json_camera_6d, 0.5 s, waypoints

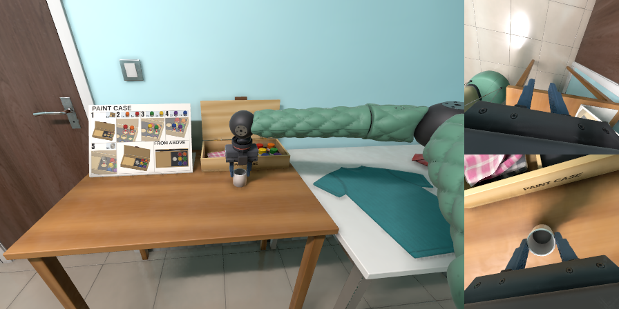R 30 71 727, -2 80 60, 100 -4 9, 51. L -712 53 510, -1 89 45, -5 -45 89, 29. Base. Camera 1245, 0 -89 -45
{"right": {"position": [0.030, 0.071, 0.727], "rotation": [-0.091, -0.601, 0.794, 0.996, -0.038, 0.086], "gripper": 0.051}, "left": {"position": [-0.712, 0.053, 0.510], "rotation": [-0.999, 0.016, -0.052, -0.053, -0.451, 0.891], "gripper": 0.029}, "base": [0.000, 0.000, 0.000]}

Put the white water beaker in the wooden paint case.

{"right": {"position": [0.032, 0.027, 0.708], "rotation": [-0.091, -0.602, 0.793, 0.996, -0.036, 0.087], "gripper": 0.048}, "left": {"position": [-0.712, 0.053, 0.511], "rotation": [-0.999, 0.016, -0.052, -0.053, -0.450, 0.891], "gripper": 0.029}, "base": [0.000, 0.000, 0.000]}
